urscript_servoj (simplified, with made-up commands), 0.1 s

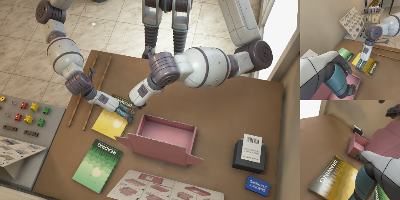R joints 48 40 -51 100 72 -62 -40, 615 -89 844, 5 0 -100, 19 98 1, 119, tips 21 -44 130, 30 160 130, 6 160 132. L joints 62 36 -39 111 69 -99 19, 605 103 1094, -33 3 -94, -73 62 28, 38, tips 21 -29 153, 30 -87 154, 6 -87 155. Torso joints 544. Base. Camera 1055 334 2087, -40 -19 -90, -28 96 -8
right: servoj([0.8431, 0.6952, -0.8944, 1.7454, 1.2582, -1.0873, -0.6929])
right: rq_move(0)
right: set_thumb([0.021, -0.044, 0.130])
right: set_index([0.030, 0.160, 0.130])
right: set_middle([0.006, 0.160, 0.132])
left: servoj([1.0789, 0.6201, -0.6747, 1.9287, 1.1956, -1.7231, 0.3280])
left: rq_move(173)
left: set_thumb([0.021, -0.029, 0.153])
left: set_index([0.030, -0.087, 0.154])
left: set_middle([0.006, -0.087, 0.155])
set_torso([0.544])
set_base([0.000, 0.000, 0.0000])

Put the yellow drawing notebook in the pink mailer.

right: servoj([0.8431, 0.6852, -0.8976, 1.7276, 1.2562, -1.0824, -0.7028])
right: set_thumb([0.021, -0.035, 0.139])
right: set_index([0.030, 0.155, 0.135])
right: set_middle([0.006, 0.154, 0.137])
left: servoj([1.0789, 0.6201, -0.6747, 1.9278, 1.1957, -1.7228, 0.3274])
left: rq_move(172)
left: set_index([0.029, -0.088, 0.155])
